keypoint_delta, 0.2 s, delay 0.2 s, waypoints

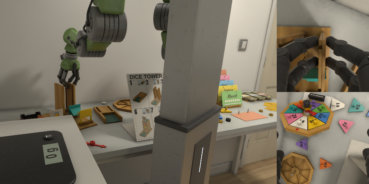R 293 146 1321, 13 94 31, 65 16 -75, 126, tips 18 -74 147, 18 74 147, -18 74 147, -18 -74 147. L -353 301 1174, -17 97 17, 70 0 71, 8, tips 18 11 147, 18 -13 147, -18 -13 147, -18 11 147. Base. Camera 460, 2 26 96, 100 -6 0

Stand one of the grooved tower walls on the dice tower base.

R500500499i500500500m500500500 L500492500495500495505500505t500464476i500547464m500547464r500454464 B500500500
